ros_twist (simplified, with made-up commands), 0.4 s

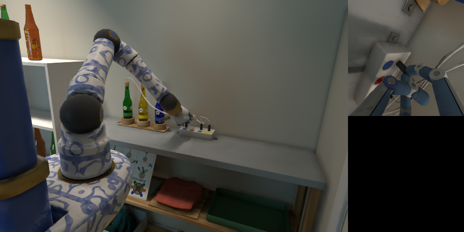R 644 -103 63, 81 -4 -59, 59 0 81, 16, tips 0 28 102, 8 5 143, -9 4 143. Base. Camera -408 -462 424, 89 36 -28, 38 -92 2

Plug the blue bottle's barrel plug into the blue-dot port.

twist: {linear: {x: 0.001, y: 0.000, z: -0.002}, angular: {x: -0.02, y: 0.03, z: 0.00}}
gripper: {position: 0.032}
thumb: {thumb_x: 0.000, thumb_y: 0.000, thumb_z: 0.000}
index: {index_x: 0.063, index_y: 0.037, index_z: 0.017}
middle: {middle_x: -0.065, middle_y: 0.036, middle_z: 0.018}
cmd_vel: {linear: {x: 0.000, y: 0.000}, angular: {z: 0.000}}
